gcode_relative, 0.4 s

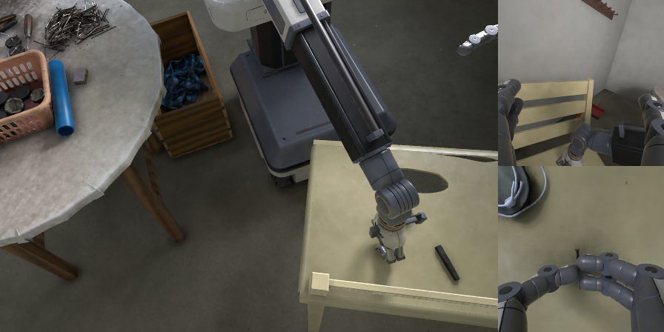R 709 -78 442, 11 1 -99, 99 -2 11, 0, tips 0 -10 129, 12 4 130, -12 5 130. L 627 90 930, 56 -83 -4, -82 -56 14, 126, tips 0 75 145, 12 -74 147, -12 -74 147. Camera 952 -384 1487, -49 5 -87, 31 95 -12

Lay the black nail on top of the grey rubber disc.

T1 G91 G1 X-27.4 Y32.4 Z29.1 A-0.5 B2.6 C0.5 S0.4
T1 M100 (index) 0.0 -0.9 0.2
T2 G91 G1 X0.0 Y0.1 Z0.0
